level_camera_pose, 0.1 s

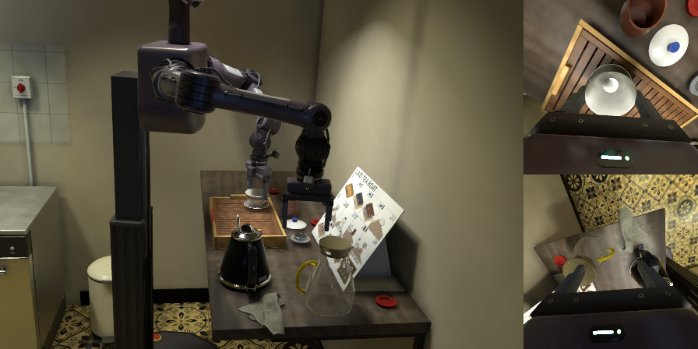R 143 525 1212, 0 100 0, -100 0 5, 98. L 20 682 1851, 0 100 0, 61 0 -79, 86. Base. Camera 1640, 2 31 95, 100 -6 0
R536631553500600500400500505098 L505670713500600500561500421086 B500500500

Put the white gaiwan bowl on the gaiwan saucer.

R536631553500600500400500504098 L505671713500600501560500420102
